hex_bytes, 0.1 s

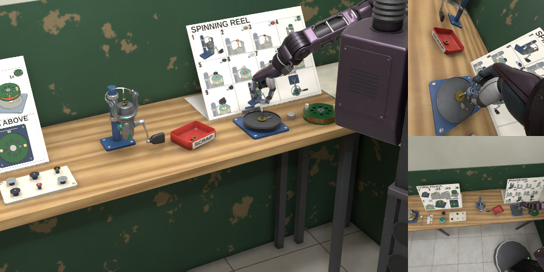R 156 768 1641, 0 100 0, -91 0 42, 14, tips 13 25 104, 21 51 105, 4 52 105, -9 36 47, -18 35 43. Base. Camera 1620, -1 48 88, 100 2 0

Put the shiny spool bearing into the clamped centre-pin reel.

80E7F8845800800800FF8800800800800800800800800800800800800800800800800800800
